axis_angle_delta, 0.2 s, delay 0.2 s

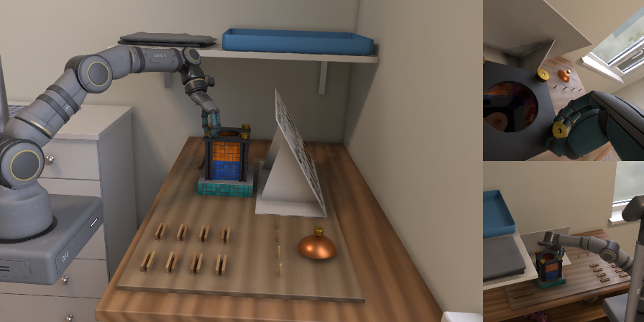R 432 357 996, 0 -1 -100, 64 -77 0, 21, tips 14 22 105, 21 55 106, 6 56 106. Base. Camera 601 -832 1344, -6 94 -34, 100 7 3

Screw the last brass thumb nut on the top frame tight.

position: 0.0 0.0 0.1; rotation: 0.01 0.01 1.00 42.5; gripper: 3.4; thumb: -0.1 -0.6 0.0; index: -0.1 0.8 0.0; middle: 0.0 0.7 0.0
base: 0.0 0.0 0.0
